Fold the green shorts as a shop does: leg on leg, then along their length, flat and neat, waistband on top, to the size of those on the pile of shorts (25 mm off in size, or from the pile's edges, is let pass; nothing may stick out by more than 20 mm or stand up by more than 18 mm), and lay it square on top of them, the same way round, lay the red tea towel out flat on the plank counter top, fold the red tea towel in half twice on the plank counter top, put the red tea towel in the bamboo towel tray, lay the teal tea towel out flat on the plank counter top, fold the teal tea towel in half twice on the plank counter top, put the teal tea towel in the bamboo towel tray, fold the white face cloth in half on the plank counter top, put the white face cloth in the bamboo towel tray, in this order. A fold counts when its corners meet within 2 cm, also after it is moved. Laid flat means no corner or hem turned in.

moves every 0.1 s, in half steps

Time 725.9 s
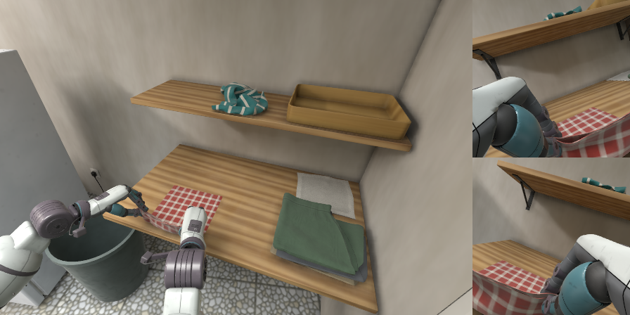C535 R467655369484582554520449584000t521547654i531565656m506563655e475663213 L418656386549581531464552423000t522453655i531436655m506439654e314664268

R488544466530500489500 L488542466528500490500
R489544470530500489500 L489542470530500489500
R489542470530500489500 L492542471530500489500
R491540474529500492500 L493542473530500489500
R491540474529500492500 L491540474528500490500
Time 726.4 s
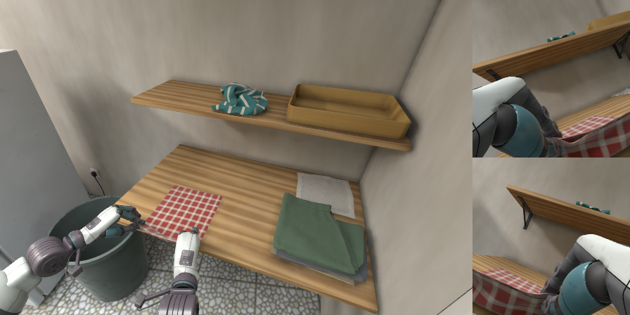C535 R465664363490568572515429569000t521547654i531565656m506563655e468663193 L416665380555567549469571437000t522453655i531436655m506439654e305663250

R491538475530500489500 L491538475528500490500
R490538478530500489500 L492536477530502489500
R491536480530500489500 L493534479530502489500
R492532482528500490500 L493534481528500490500
R494530483528500490500 L494532483528500488500
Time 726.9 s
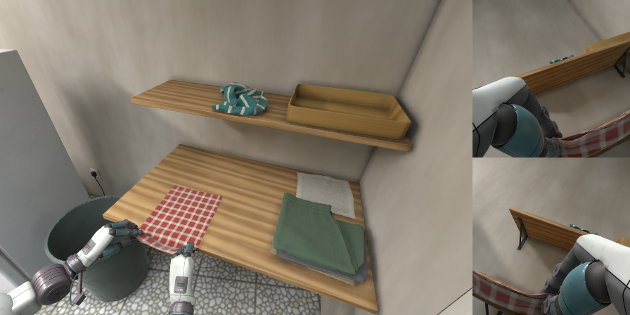C535 R462672357496545589507411546000t521547654i531564656m506563655e464661185 L414674374561545565477589461000t522453655i531436655m506439654e300661244

R495530485529500492500 L497530484528500490500
R495528487527500493500 L496526489526500491500
R495522491523500492500 L497522492525500491500
R498516494519500493500 L498516494519502493500
R499512496513498495500 L501512496513502495500
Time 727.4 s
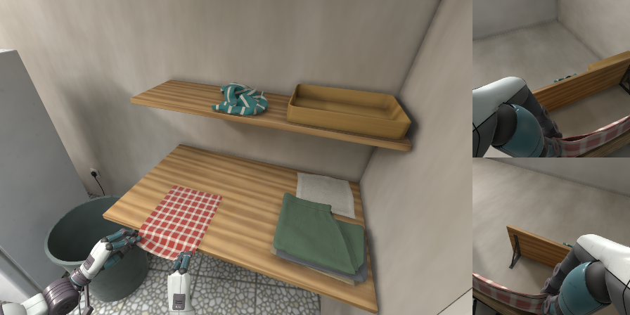C535 R462678354499526597500403526000t521547654i531564656m506563655e462662186 L413678371564525573484597480000t522453655i531436655m506439654e302661246

L499506498
R500502500502500499500 L500502500
hold
hold
hold
hold
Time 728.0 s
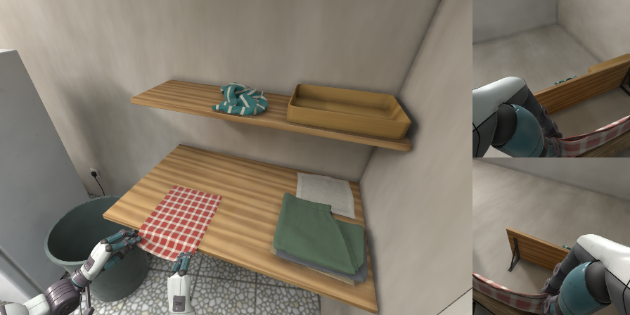C535 R462678354499524597500403524000t521547654i531564656m506563655e462662187 L413679371564524573484597482000t522453655i531436655m506439654e302661247

Rt502521493i498486495m500494497 Lt501478492i498514495m500503498
Rt502512496i498494497m500499498 Lt500487495i498504498m500498499
Rt501503498i499503499m500505499 Lt500497498i499497499m500493501
Rt501500499i499507501m500506500 Lt500500498i499493500m500491501
Ri500510501m500506500 Li500491500m500492501
Ri500505499 Li500495499m500497501
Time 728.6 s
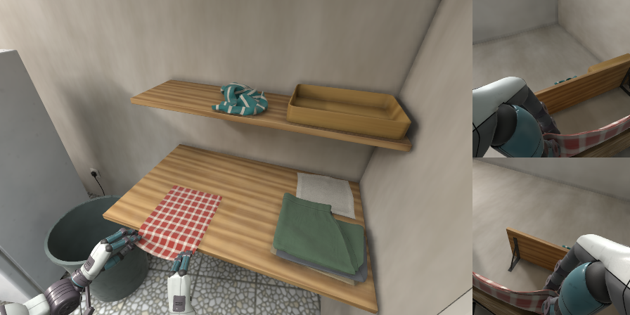C535 R462678354499524597500403524001t521547653i530569656m505568655e462662187 L413679371564524573484597482001t521453653i530431655m506432654e302661247

Ri500500499m500501500 Li500500499
Ri500497499 Lm500501500
Rt500497500i500500499m500502500 Lt500503500i500499500m500498499
Li500499500
Ri500502500 Lm500498500
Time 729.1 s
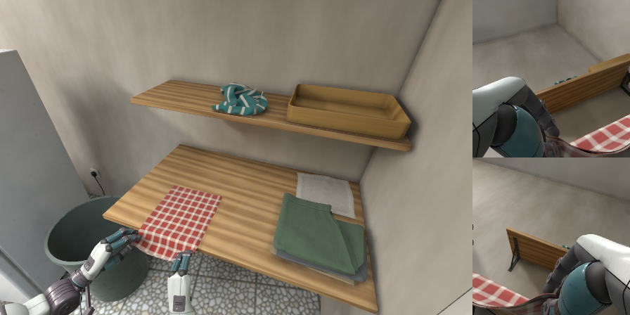C535 R462678354499524597500403524007t521544653i530571654m505572655e462662187 L413679371564524573484597482008t521456653i530428654m506428654e302661247

hold
Rt501497500i500503501m500503500 Lt500503500i500496500m500496500
Rt501496500i500503500 L499500498
Rt500497500m500503500 Lm500497500
hold
hold
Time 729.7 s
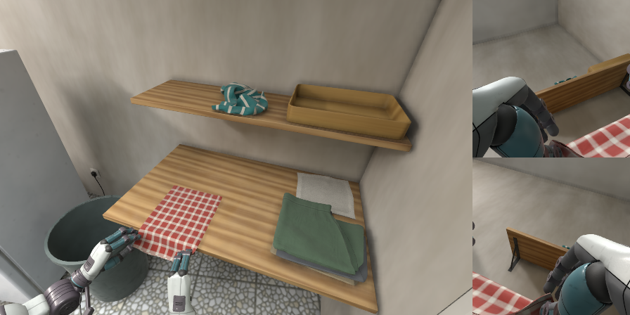C535 R462678354499524597500403524015t521540653i530575655m505576655e462662187 L413679371564524573484597482015t521459653i530424654m506424654e302661247

hold
R499500498t500497500i500503500m500502500 Lt501504500i500497500m500496500
Rt500496500i500504500m500503500
hold
hold
Rt500498500i500502500m500502500 L501500497t500504500i500496500m500497500
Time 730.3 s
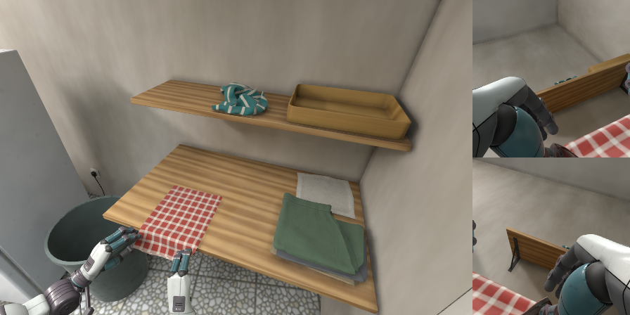C535 R462678354499524597500403524022t521537653i530579655m505579655e462662187 L413679371564524573484597482022t522463653i530421654m506420654e302661247

Rt500497500i500503500m500504500
R497500499i500503500
hold
hold
hold
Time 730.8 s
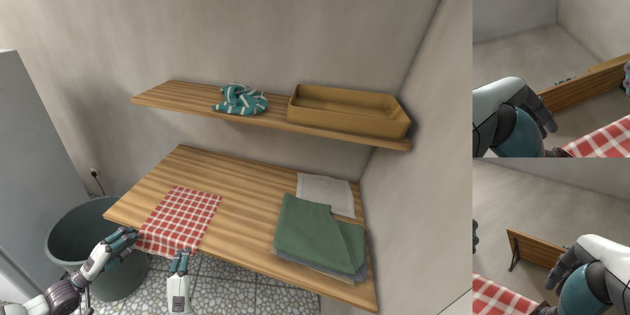C535 R461678354499524597500403524028t521534653i530582655m505583655e462662187 L413679371564524573484597482029t521467653i530418654m506418654e302661247

Rt500497500i500502500m500502500 Lt500504500i500496500m500496500
Rt500496500i500504500m500503500
Ri500503500 L499500498
hold
hold
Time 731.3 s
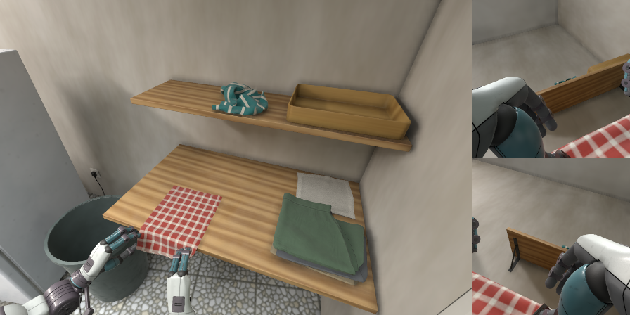C535 R461678354499524597500403524035t521530653i530586655m505586655e462662187 L413679370564524573484597482036t521470653i530414654m506414654e302661246

hold
Rt501497500i500502500m500503500 Lt500503500i500497500m500497500
R499502498t501496500i500504500m500504500 L500502500
R499504496t500498500i500502500m500502500 L499504498t500503500i500497500m500496500
R499506496t500496500i500504500m500504500 L501506497t500505500i500496500m500495500
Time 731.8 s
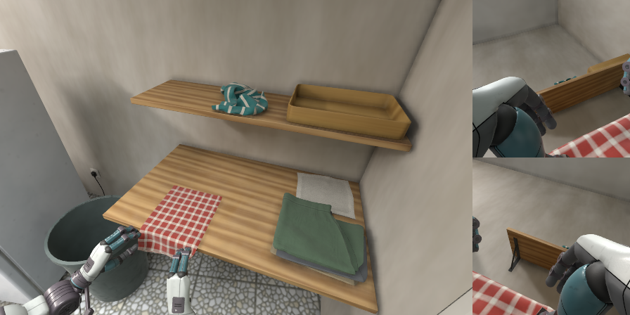C535 R461678353499524597500403524041t521527653i530589655m505589655e462662186 L413679370564524573484597482043t521473653i530410654m506410654e302661246

R497506499t500498500i500502500m500502500 L501506497m500497500
R497506499t500495500i500505500m500505500 L499506498t500506500i500494500m500495500
R499506498t500498500i500501500m500501500 L499506498t500503500i500497500m500498500
R499508498t500496500i500504500m501504500 L499508498t500505500i500495500m500495500
R500508500t500498500i500501500m501501500 L501508497t500502500i500498500m500498500
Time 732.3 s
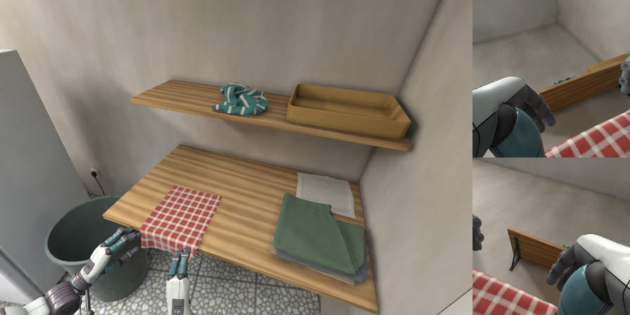C535 R461680353499524597500403524051t521522653i530594655m506594655e462662186 L413681370564524573484597482057t521480653i530403654m505403654e302661246

R498508501t500495500i500505500m500505500 L502508499t500505500i500495500m500495500
R498508501t500498500i500502500m500502500 L502506499t501502500i500498500m500498500
R499508503t500496500i500504500m500504500 L501508502t501505500i500495500m500495500
R501508504t500498500i500501500m500501500 L501508504t500502500i500498500m500498500
R502508506t500495500i500504500m500504500 L502508506t500505500i500496500m500495500
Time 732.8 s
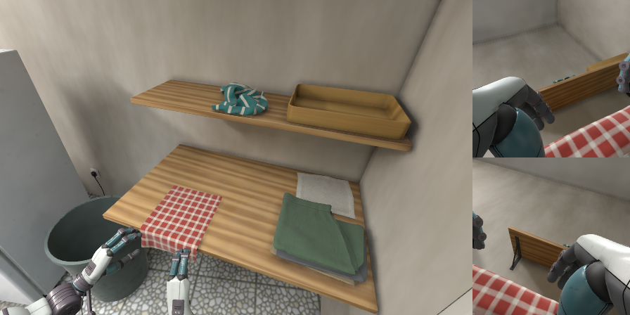C535 R461682353499524597500403524060t521518653i530598655m506598655e461663188 L414683370564524573484597482066t521485653i530399654m505399654e303662247

R502508506t500498500i500502500m500502500 L504508505t500502500i500499500m500498500
R502510506t500496500i500505500m500505500 L504510505t500505500i500496500m500496500
R500510506t501498500i500502500m500502500 L503510508t500502500i500498500m500499500
R501510508t501495500i500504500m500504500 L503510508t500505500i500495500m500496500
R502506506t500498500i500502500m500502500 L502508506t500501500i500498500m500498500
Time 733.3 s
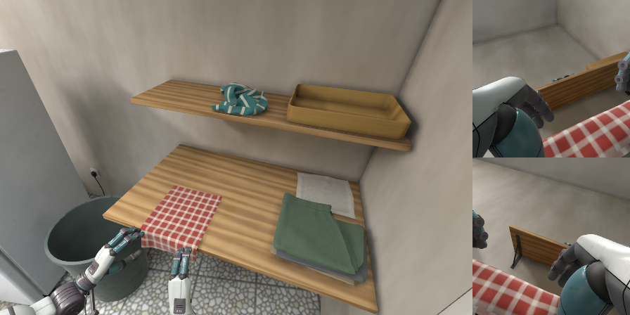C535 R461685355499524597500403524070t522512653i530603655m506603655e462663190 L414686372564524573484597482077t521491653i530393654m505394654e304662249

R501506504t500495500i500505500m500505500 L503506503t500504500i500496500m500495500
R501504502t500493500i500507500m500507500 Lt500507500i500494500m500493500
R501502502t500490500i500509500m500509500 Lt500510500i500491500m500491500
Rt500489500i500510500m500510500 Lt500508500i500492500m500492500
hold
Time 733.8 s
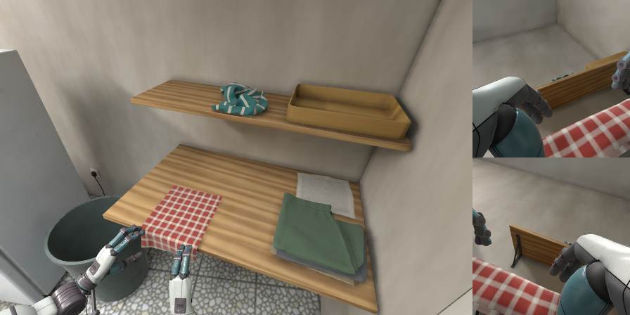C535 R461685356499524597500403524095t521500654i530616655m506615655e462663191 L415686372564524573484597482097t521501653i530383655m505383654e305663249

hold
hold
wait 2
R501500502t500499500i499502500m500501500 L501502504t500501500i500499500
R501500504t500498500i499503500m500503500 L502504506
R501500508t500498500 L503504508t500503500i500497500m501498500
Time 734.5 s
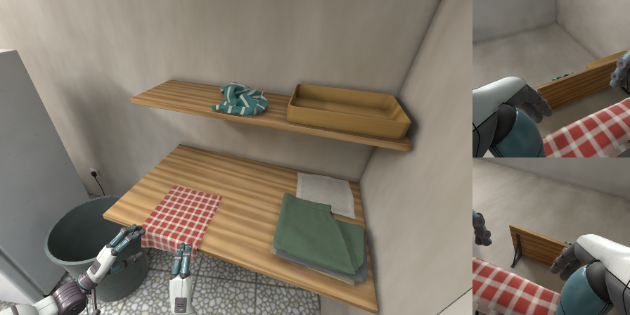C535 R462685356499524597500403524103t521496653i529620655m506619655e462663191 L415687373564524573484597482101t521503653i530381655m505382654e305663250

R501502510t500498500i500502500m500503500 L503504509t500500501i500499500m501499500
R504502511t500497500i500503500m500503500 L504506511t500503500i500497500m500496500
R505502513 L505506513t500501500i499500500m500499500
R507502519t500497500i500502500m500503500 L506506517t500504500i500497500m500496500
R508502523 L508504523t500501500i500499500m500499500
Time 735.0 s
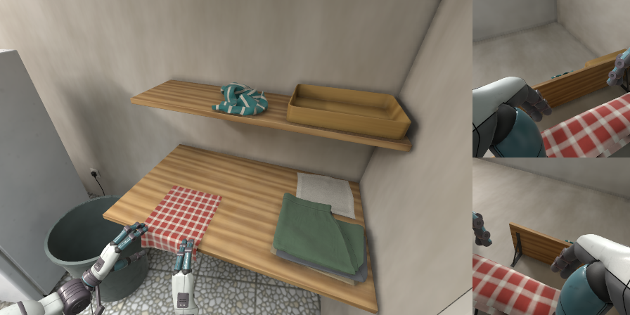C535 R463686360499524597500403524112t521491653i530624655m506623655e462664194 L416688376564524573484597482109t521507653i530377655m506378655e307663253

R510500528i500501500 L510502528t500502500i500497500m500497500
R511498532m500501500 L512500534
R512500534 L510500535t500502500m500498500
R512500534i500501500 L510498535
R512500534 L512500534m500499500
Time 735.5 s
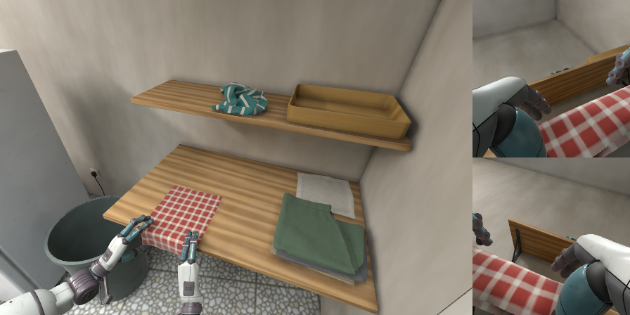C535 R466686368498524597500403524113t521491653i530625655m506625655e464665202 L419688385564524573484597482113t521509653i530375655m506375655e311664260

R511498532i500499500m500499500 L511498532t501499500i500501500m500501500
R508492523t500502501i500498501m500500499 L508494523m500501500
R503486509t500506502i500495501m500498500 L503490509t500498500i500502500
R500484500t500502500i500498500m500499500 L500488500t500499500i500501500m500501500
R499488498t500502500i500499500m500498500 L499490498
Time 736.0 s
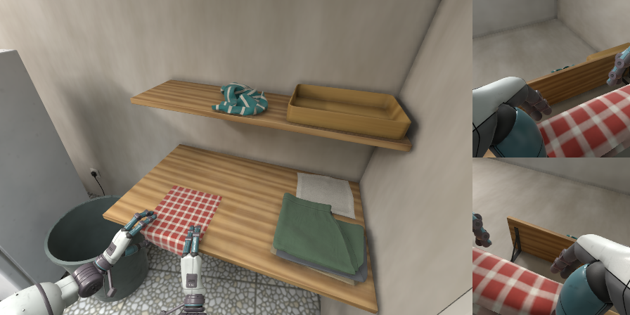C535 R467683372499524597500403524106t521496654i529621656m506623655e465665206 L421686389564524573484597482110t521507653i530377655m506376655e312664264

Rt500496499i500503499m500500499
Rt501500500i501500500m500499500
Rt500499499i500500499m500501500
hold
hold
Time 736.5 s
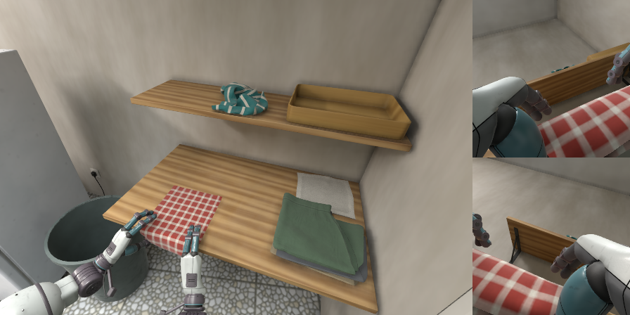C535 R467683372499524597500403524108t521494653i530622654m506623654e465665206 L421686389564524573484597482109t521507653i530377655m506377654e312664264

Rt500499500i500501500
L499500498
hold
hold
L498498501
hold
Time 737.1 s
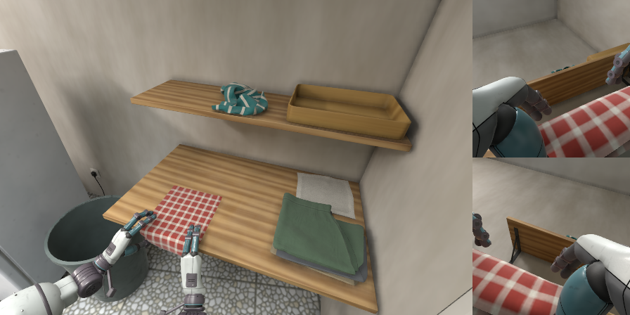C535 R467683372499524597500403524110t521493653i530623654m506623654e465665206 L420686389564524573484597482109t521507653i530377655m506377654e312664263

hold
hold
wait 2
R501502496504500499500 L499504496503500497500
R499508490508500499500 L495508491506500494500
R497514484515500501500 L493514487511500490500
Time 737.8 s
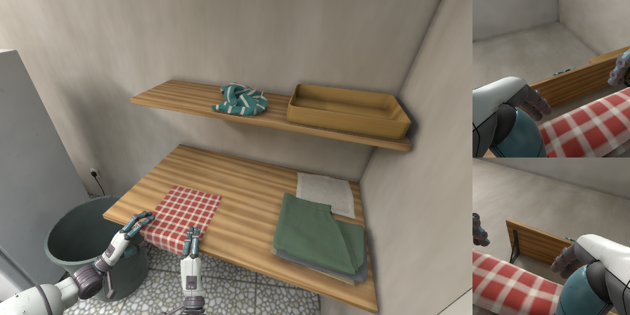C535 R467683371499520598499402520110t521493653i530623654m506623654e465665206 L420686387565520574487598485109t521507653i530377655m506377654e313664263

R496514482520500502500 L491516486515500488500
R498516484523500500500 L491516486516500486500
R500516483525500500500t500501500i500499500m500499500 L489516487517500483500m500501500
R501514485526500502500 L490514489519500483500
R500512487526500502500 L492512490521500482500t500499500i500501500m500501500
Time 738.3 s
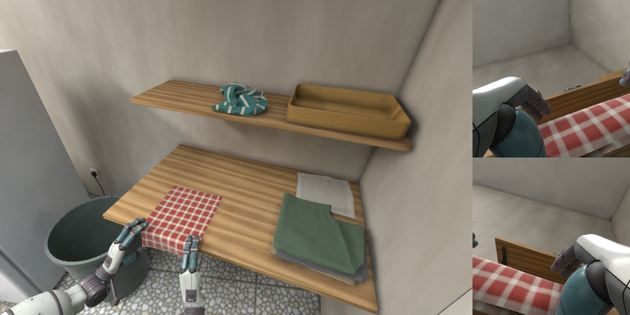C535 R466686367499501600500400501108t521494653i530622655m506623654e462666212 L417689384566501575500600499109t521507653i530377655m506377654e319665266

R501508491523500500500 L493510492519500483500
R501508496521500499500 L496508495516500486500
R501504497517500500500 L497504499511500490500
R502502499513500500500 L498502501508500493500
R502500499506500500500 L498502501505500496500
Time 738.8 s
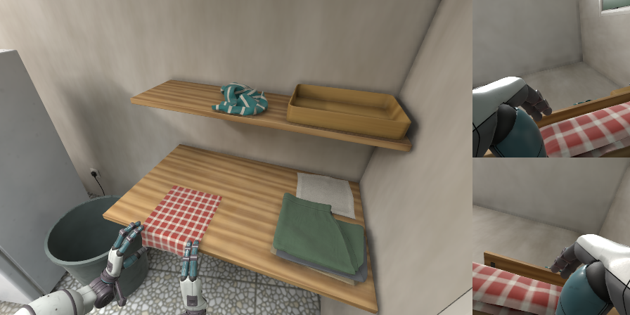C535 R467687365499483598500401483108t521494653i530622655m506622654e460667221 L415690383565483574512598513107t522506653i530379655m506378654e327666272

L502500499
L502498499
hold
hold
hold
R501500504t500501500i500499500 L502500506
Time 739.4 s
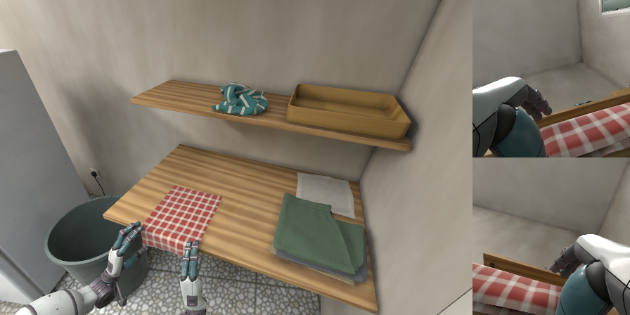C535 R467687365499483598500402483108t521494653i530622655m506622654e460667222 L416690383565482574512598513107t522506653i530379655m506378654e328666273

R503500508t500502500i500498500m500498500 L503498509t500498500i500502500m500502500
R503496508t500503500 L504494511m500501500
R502494506t500507501i500495501m500497500 L503494508t500493501i500504501m500503500
R501490502t500502500i500497500m500497500 L501492504t500498500i500502500
R499488498t500502500i500499500m500499500 L499490498t500499500i500501500m500501500
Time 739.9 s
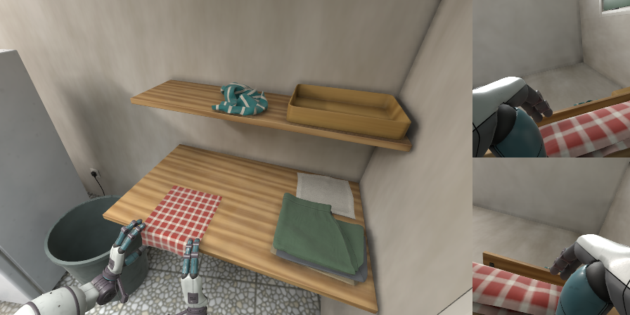C535 R467685366499483599500401483098t521499654i529617655m506619654e461667223 L416688385565482574512598513099t522501654i530383655m506381654e328666274

R497488491t500506500i500496500m500497500 L496490489t500494500i500504500m500502500
R494488483t500501500i500499500m500497500 L493492479t500499500i500501500m500503500
R492490477t499500500m500499500 L491494474t500498500i500503500m500505500
R491488474498500501500t500504500i500497500m500498500 L492494471498500501500t500498500i500501500m500501500
R491488475496500501500t500499499i500500499 L492492471497500503500t500492500i500504500m500502500
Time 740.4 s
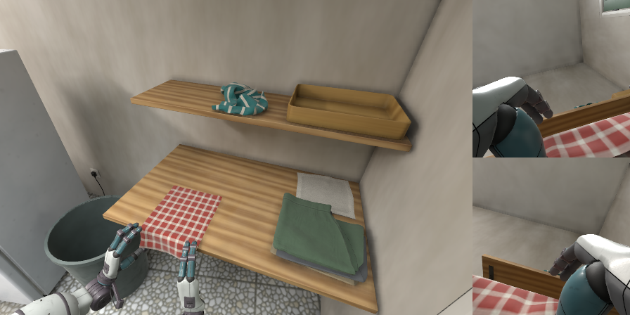C535 R465682361499484599500401484091t521504654i529614655m506616654e460667216 L415686379565484574511599512092t522497654i530386655m506384654e324666268

R492486477494500500500t500502499i500497499m500495500 L491488474495500504500t500500499i500501500m500503500
R491486480493500498500t500503500i500495500m500495500 L492486477496500506500t500499500i500503500m500505500
R492486484491500499500t500506500i500494500m500495500 L495484480494500506500t500497500i500503500m500505500
R494486489489500500500t500505500i500495500m500495500 L497480484492500507500m500505500
R497486492485500501500t500503500i500498500m500499500 L497480486490500508500i500503500m500505500
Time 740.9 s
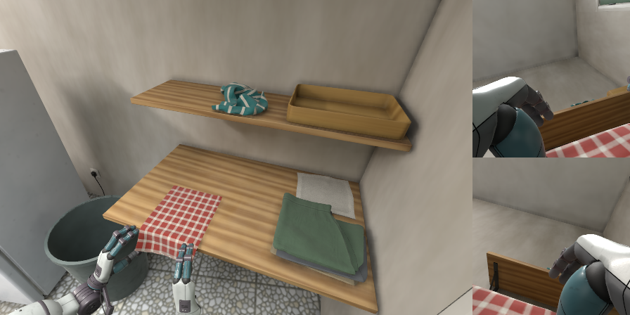C535 R463679358499493600500400493079t521508653i529607654m506609654e460666205 L413682374565492575505600506081t522492653i530390655m506391654e316665259

R495484493485500501500t500509500i500494500m500497500 L499480490489500510500t500497500i500503500m500505500
R495484493485500501500t500502500i500496500m500497500 L500480489489500510500t500497500i500505500m500505500
R497484497485500499500t500504500i500495500m500495500 L499478492489500510500t500497500m500505500
R497484499483500500500t500503500i500496500m500495500 L501478496487500511500t500497500i500504500m500505500e466490480
R497482499483500500500t500504500i500496500m500495500 L501480497487500511500t500497500i500504500m500504500
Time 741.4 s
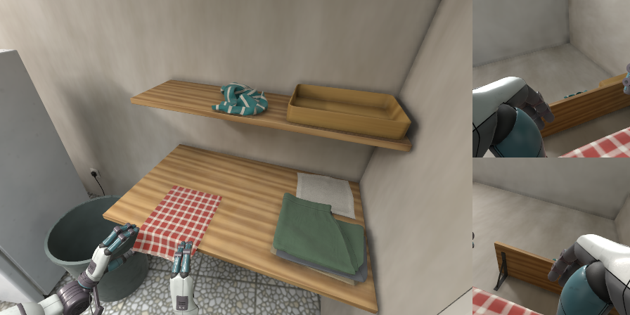C535 R463675357499507600500400507066t521515653i529601654m506603654e461665196 L413678372565507575495600494070t522488653i530396655m506399655e308663252

R497484497485500499500t500504500i501496500m500495500 L502480495489500510500t500496500i500504500m500505500
R497488499487500500500t500504500i501496500m500495500 L501484496490500508500t500496500i500504500
R500490500489500500500t500504500i500495500m500495500 L501484497492500507500t500496500i500505500m500505500
R500490500491500499500t500504500m500495500 L499488498494500506500t500496500i500505500
R500490500492500501500t500501500i500499500m500499500 L500490500495500504500t500496500i500505500m500503500
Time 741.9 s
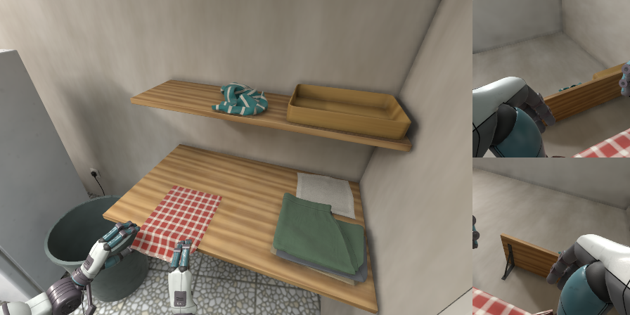C535 R462673356499518598499402518054t521520653i530594654m506595654e462663190 L413674371565518574488598487057t522482653i529404655m506406655e303662248

R500494500494500500500t500507500i500496500m500498500 L500490500495500504500t500496500i500504500
R500496500496500499500t500501500i500499500m500498500 L500492500t500496500
Rt500503500i500498500 Lt500496499i500504499m500502499
Rt500499500i500501500 Lt500499500i500501500m499500500
Lt500499500
